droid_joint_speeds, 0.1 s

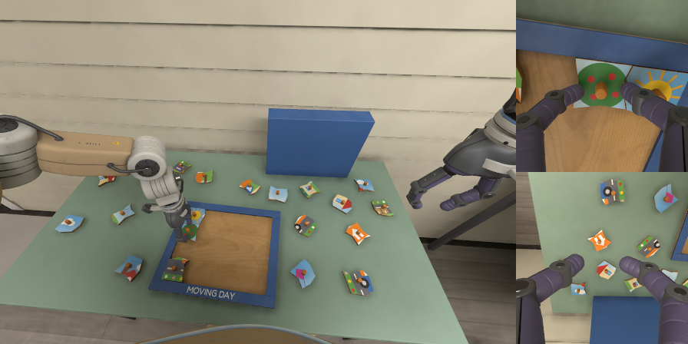R joints 144 41 -124 124 -71 33 77, 320 -290 326, 0 0 -100, 0 100 0, 33, tips 0 -25 146, 0 25 146. L joints 84 31 -113 95 -63 -9 -19, 370 252 35, 0 0 -100, 99 13 1, 34, tips 0 26 146, 0 -25 147. Torso joints 506. Base. Head 5 48. Camera 99 6 633, 66 5 -75, 8 -100 0

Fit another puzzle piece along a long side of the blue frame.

[0.00, 0.00, 0.00, 0.00, 0.00, 0.00, 0.00, 0.73, 0.000, 0.000, 0.000, 0.000, 0.000, 0.000, 0.17, 0.13, 0.07, 0.26, -0.17, 0.05, 0.12, 0.73, 0.000, 0.000, 0.000, 0.000, 0.000, 0.000, 0.000, 0.000, 0.000, 0.00, 0.00, 0.00]
